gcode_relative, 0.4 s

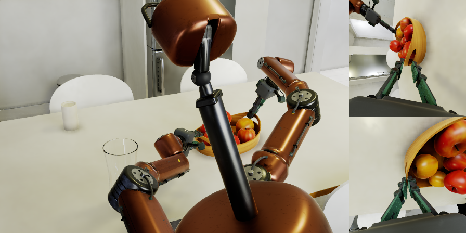R 331 -961 819, 43 -13 -89, 35 94 3, 5. L 471 -625 831, -6 -94 -35, 19 33 -93, 26. Camera 4 773 1618, 34 -84 -43, -93 -37 0

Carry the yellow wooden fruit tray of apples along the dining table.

T1 G91 G1 X6.3 Y12.2 Z0.2 A0.0 B-0.1 C-0.2 S0.4
T2 G91 G1 X0.7 Y0.6 Z0.1
